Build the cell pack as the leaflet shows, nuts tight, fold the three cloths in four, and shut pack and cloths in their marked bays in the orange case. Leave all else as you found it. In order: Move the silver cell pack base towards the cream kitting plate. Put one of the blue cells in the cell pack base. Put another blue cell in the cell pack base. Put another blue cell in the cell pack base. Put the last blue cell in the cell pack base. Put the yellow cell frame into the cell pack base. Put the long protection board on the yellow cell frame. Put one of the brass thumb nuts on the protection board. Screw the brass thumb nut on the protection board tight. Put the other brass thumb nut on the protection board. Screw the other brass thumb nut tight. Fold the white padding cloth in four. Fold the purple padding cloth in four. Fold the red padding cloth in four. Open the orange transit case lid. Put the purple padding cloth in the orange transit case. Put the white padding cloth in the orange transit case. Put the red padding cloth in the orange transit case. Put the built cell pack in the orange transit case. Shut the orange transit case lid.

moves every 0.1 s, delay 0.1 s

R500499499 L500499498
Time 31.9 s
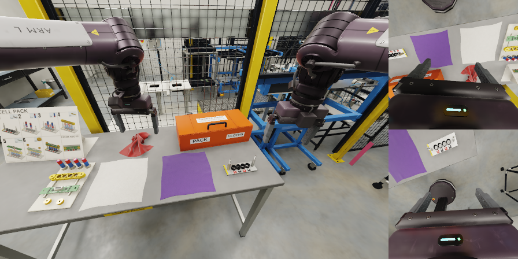C537 R575579337500600500600500493110e601507266 L455579351500600500400500508110e420504283 E504537

E510501
R500500498 E535503
L499500499 E568506
E596509
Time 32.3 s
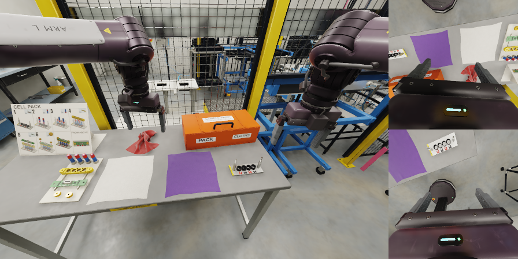C538 R583578331500600500599500484110e603507258 L465579355500600500401500516110e425504290 E509537

E609510
E601509
E575507
hold
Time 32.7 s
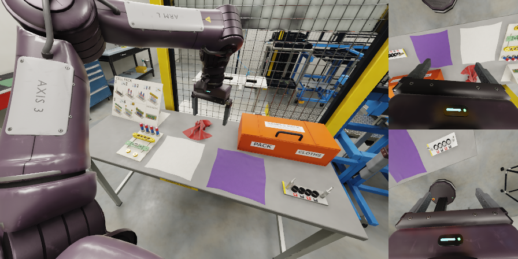C540 R619578286500600500583500443110e606506212 L523578359500600500418500557110e459503318 E534540

hold
hold
hold
hold
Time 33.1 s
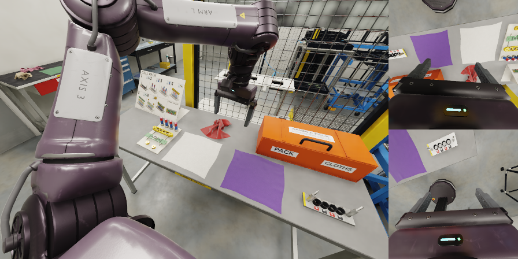C540 R624577274500600500576500435110e604506202 L536578357500600500424500565110e468503322 E540540

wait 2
E494502
E474508
E442518
E408529
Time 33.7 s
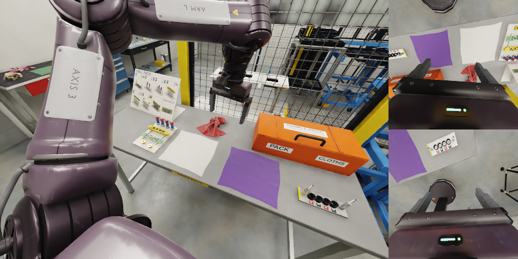C541 R621577282500600500580500440110e605506208 L528577359500600500420500560110e462503320 E537541

E381538
E368542
E369542
E385537
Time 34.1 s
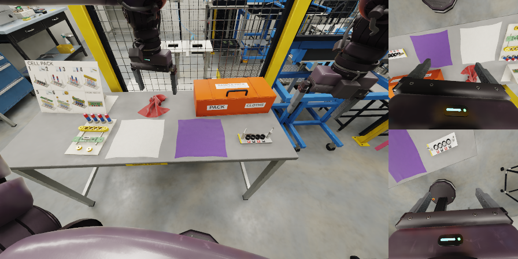C552 R573573340500600500600500494110e600502270 L453574354500600500400500506110e419499285 E503552

E413527
E449516
hold
hold
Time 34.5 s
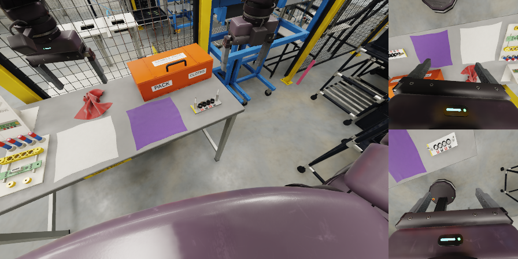C557 R538572358500600500597500523110e585500298 L420572335500600500403500477110e407498260 E486557

hold
hold
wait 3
B505500504
B514500511
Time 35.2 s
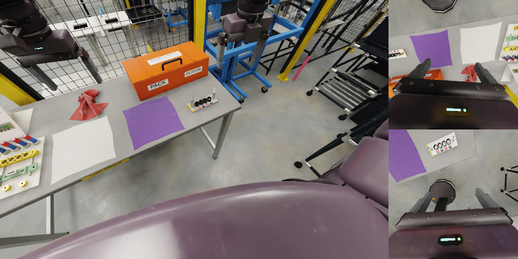C558 R537572358500600500597500524110e584500299 L419572334500600500403500476110e407498259 E486557

B523500518
B530501524
B536501529
B540501532
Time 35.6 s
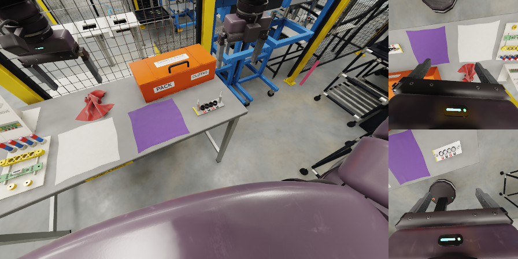C557 R537572359500600500597500524110e583500301 L419572335500600500403500476110e407498261 E486557

B542501534
B542502534
B540502533
B537501530
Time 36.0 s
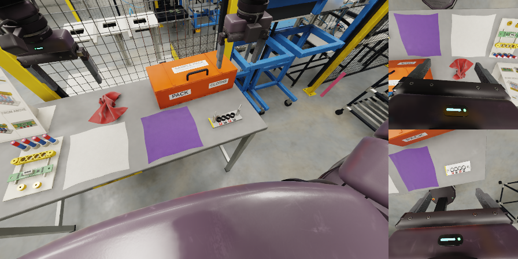C558 R537572358500600500597500524110e582500302 L419572334500600500403500476110e406497259 E486557

B532501526
B525501520
B517500514
B508500507
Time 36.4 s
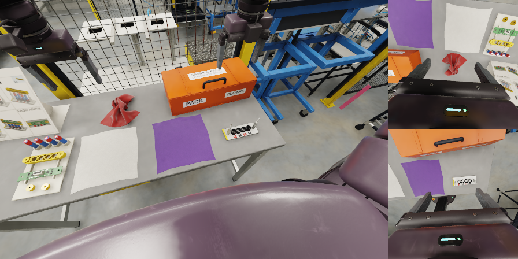C558 R538572358500600500597500524110e585500297 L419572334500600500403500476110e407497257 E486557

hold
hold
hold
R499501501 L500501501
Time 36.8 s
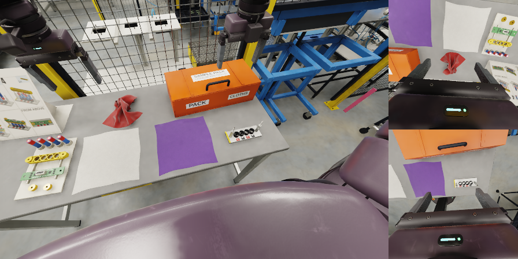C558 R537571358500600500597500524110e585500299 L419572334500600500403500476110e407497258 E486557

hold
hold
hold
hold
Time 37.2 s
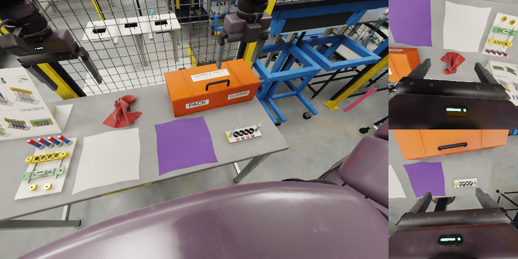C558 R537572358500600500597500524110e584500299 L419572334500600500403500476110e407497258 E486557

hold
hold
hold
R501499500
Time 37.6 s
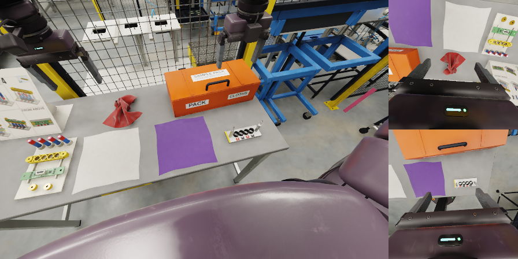C558 R537572358500600500597500524110e584500299 L419572334500600500403500476110e407498259 E486557

R504497499501499500500
R507495498
R510494498501498500500e501496495
R512492499502497500500e502494493
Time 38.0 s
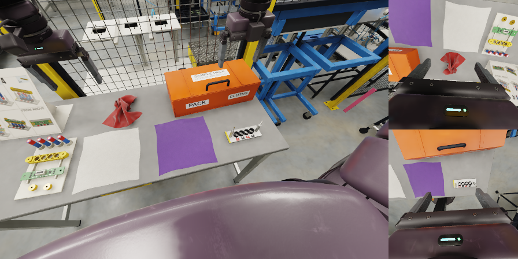C558 R539571358500600501597500525110e585500298 L419572334500600500403500476110e407498259 E486557

R514491499503497500500e504495491
R516490499503497500500e505495490
R518489498502497500500e506494489
R520488497502496501500e508494487
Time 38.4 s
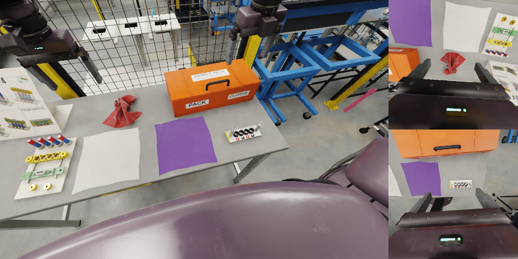C558 R545567358500600504596499530110e588497293 L419572334500600500403500476110e407498259 E486557

R522488495503495501500e510495484
R524488494503495501500e511495482
R525488493503495501500e511496481
R525489492503494502500e512497480
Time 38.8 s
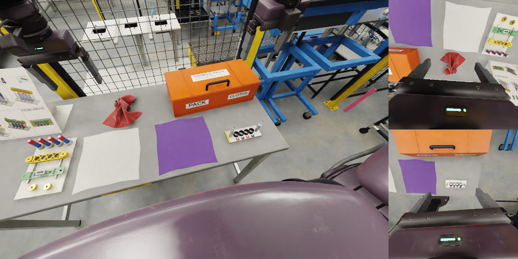C558 R555562357497600508593499536110e594495285 L419572334500600500403500476110e407498259 E486557

R525490491503493502500e513499479
R525490490504492503500e514500478
R524492487504492503500e516502476
R524494486504492504500e516504476
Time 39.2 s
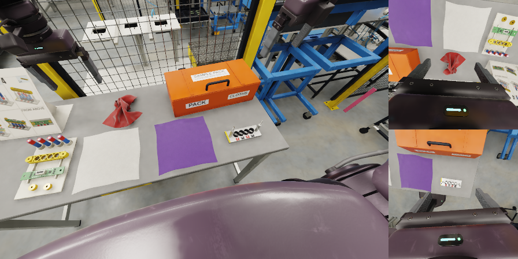C558 R567557353491599514588501547110e603495271 L419572334500600500403500476110e407498259 E486557

R523497485504491505500e516506476
R522500485504491505500e517509477
R522503485504492506500e518513478
R522507486504493506500e518517479
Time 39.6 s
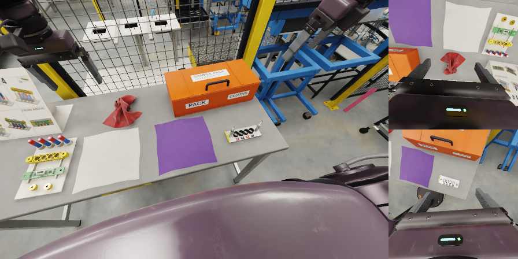C558 R577557347482597518581504559110e612500259 L419572335500600500403500476110e407498259 E486557

R522512487504494507500e519521481
R521517488503496507500
R518522489502498507500
R514528491502498507500
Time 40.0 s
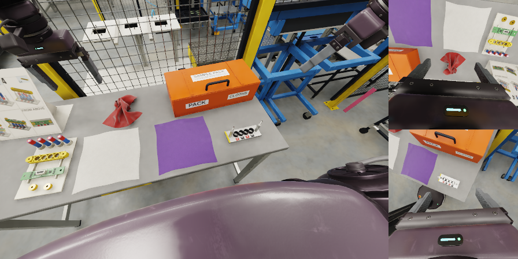C558 R587564342469593522575510566110e620511251 L419572335500600500403500476110e407498259 E486557

R510532493501498507500e518535496
R503534494500497507500e517538502
R496536495500496507500e513536506
R489537496500494506500e511535508
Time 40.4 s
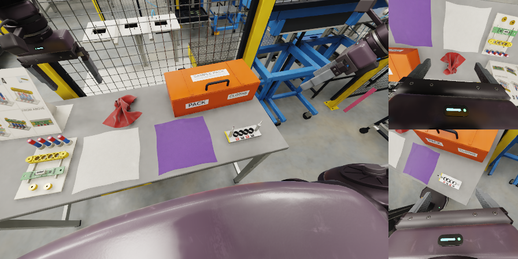C558 R590576340459589522571516568110e626523250 L419572335500600500403500476110e407498260 E486557

R482535497500492504500e508534515
R476533498499490503500e506531520
R472531498500488503500e503529522
R470528498501487502500e501525522
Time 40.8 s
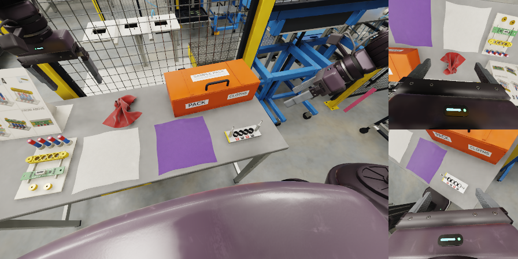C558 R583592340450585515561522576110e630538254 L419572335500600500403500476110e407498260 E486557

R469525498501487500500e499521525
R468522497501486498500e497518529
R469519497502485497500e495512528
R472517497502485497500e494508529
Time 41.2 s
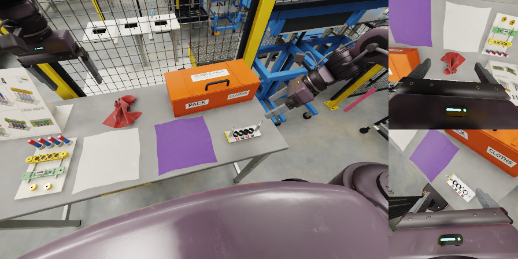C558 R570604339447585505544522587110e630547264 L419572335500600500403500476110e407498259 E486557

R474515496502485496500
R478512497504485494500
R482511496504485493500e491498525 Le501501503
R485509497504486492500e490493523
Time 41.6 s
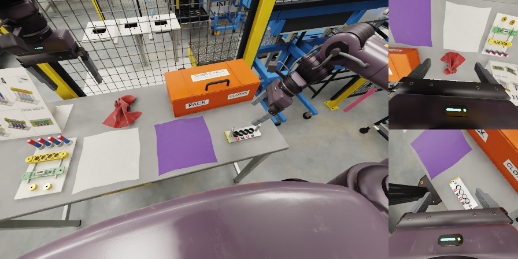C558 R558612338454589496521515597110e626550277 L419572335500600500403500476110e407498259 E486557

R488507499505485491500e489490525
R493506499504486491500e489488523 Le501501503
R497506499503488491500e490488519
R501503500504490490500e490486516
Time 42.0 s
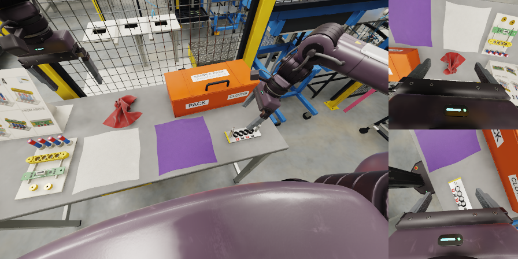C558 R554616338465593493503509600110e623547284 L419572334500600500403500476110e407498259 E486557

R504502500504491490500
R505500501504491491500e491485512
R506500502503492492500e492483510
R508499503503493492500e492485509
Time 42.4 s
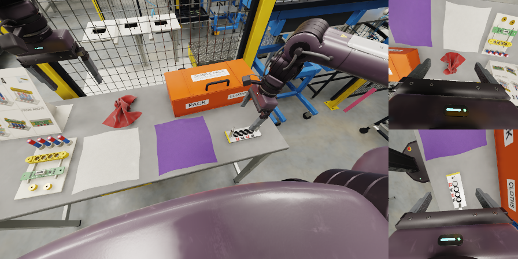C558 R556617339480598494489504599110e620541289 L419572334500600500403500476110e407498259 E486557

R509499502503494492500e492487508
R509498502503495493500e493488506
R508497501503496494500e493488505
R507497501502496494500e494489505
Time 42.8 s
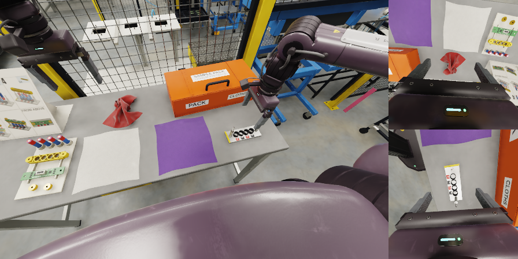C558 R560617340491600497480501598110e617536291 L419572334500600500403500476110e407498259 E486557

R506497501502497495500e494492505
R505497501501498496500e496492503
R504498500
hold
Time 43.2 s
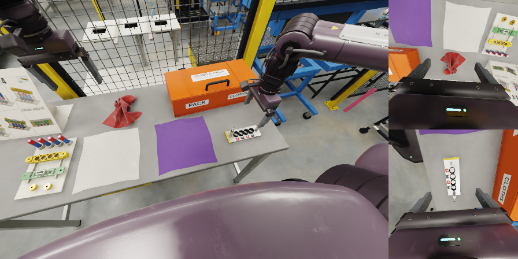C558 R563616341499600499475500597110e616532292 L419572334500600500403500476110e407498259 E486557

R501499499501500499500
hold
R499499499500500500500
hold
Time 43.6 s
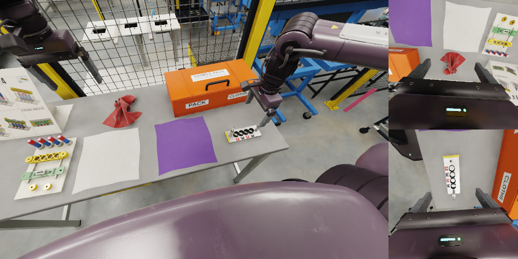C558 R563616342500600500475500597110e616532292 L419572334500600500403500476110e407498259 E486557

hold
R500502498
R500506498500500500495
R499513498
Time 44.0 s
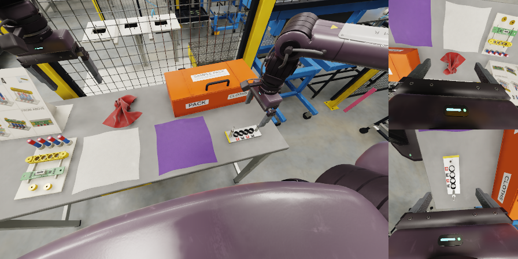C558 R563616342500600500475500597110e616532292 L419572334500600500403500476110e407498259 E486557

R499520499500500500491
R499526499
R499529498501500500488
R499530498e497513508
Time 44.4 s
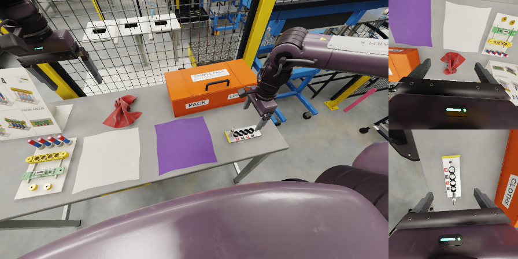C558 R563625342500600499475501597101e615534294 L419572334500600500403500476110e407498259 E486557

R499530498500501500497e498516508
R500529498e497515508
R500526499e497514507
R499521499e497512506
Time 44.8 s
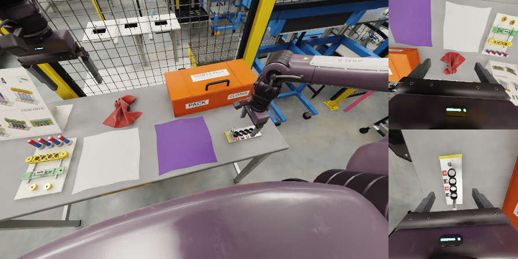C558 R563639341500600499476501597093e614540297 L419572334500600500403500476110e407498259 E486557

R499517498e497512505
R499513499e499509503
R500512499e499507503
R500511498e497507504
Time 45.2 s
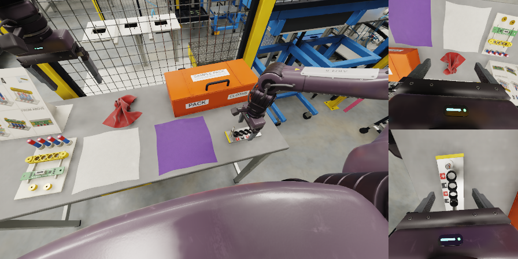C558 R563647341500600500476500597093e614545298 L419572334500600500403500476110e407498259 E486557

R499511498e496507505
R499511499
R499509499
R500506499
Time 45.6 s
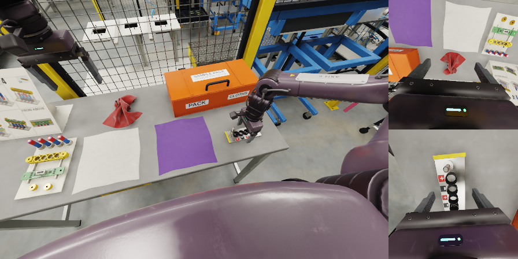C558 R563653341500600500476500597093e613548299 L419572334500600500403500476110e407498259 E486557

R500503499
hold
hold
hold
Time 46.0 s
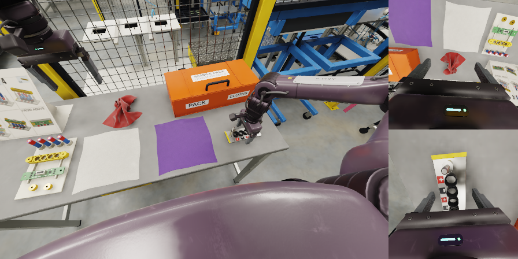C558 R563655341500600500476500597093e612549300 L419572334500600500403500476110e407498259 E486557

hold
hold
R499498498
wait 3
R500499499500500500460
R500499499500500500460
R500499499501500500460
hold
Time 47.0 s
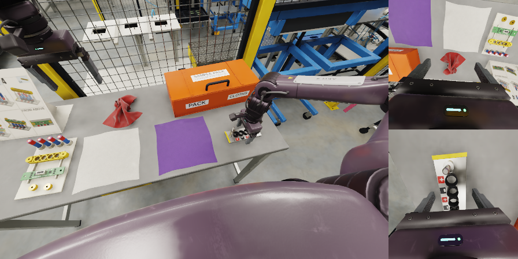C558 R563655341500600500476500597093e613549299 L419572334500600500403500476110e407498259 E486557

R499499499500500500460
R499499499500500500460
R499499499500500500460
R499499499500500500490
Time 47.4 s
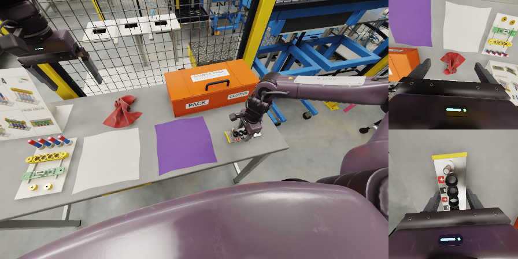C558 R563655341500600500476500597064e613549300 L419572334500600500403500476110e407498259 E486557

R499499499500500500490
R499499499500500500490
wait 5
R499497499
R499495499
R500491499
R500487498
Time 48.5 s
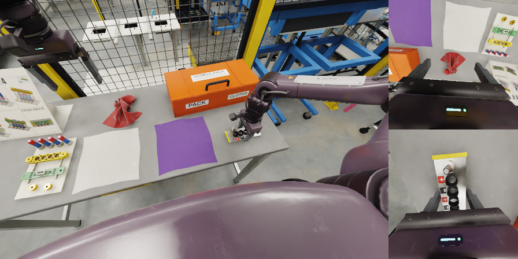C558 R563654341500600500476500597064e613549299 L419572334500600500403500476110e407498259 E486557

R499483498
R499481498
R497480499
R493480498
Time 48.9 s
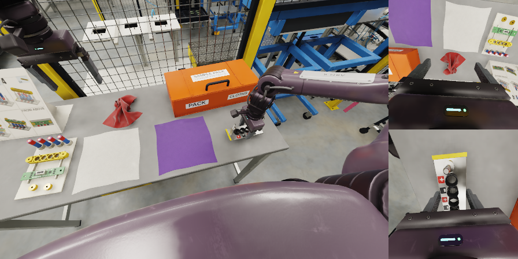C558 R563647341500600500476500597064e614547297 L419572334500600500403500476110e407498259 E486557

R486477498
R479475497
R472474496500499500500e486488514
R468474496e482486517
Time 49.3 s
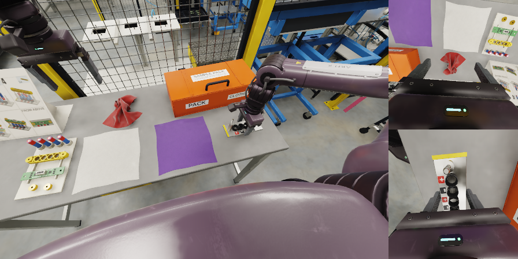C558 R557638340500600500476500597064e613545299 L419572334500600500403500476110e407498259 E486557

R466475495e479482518
R465477494e476480518
R464483494e471480519
R462489493e469482519
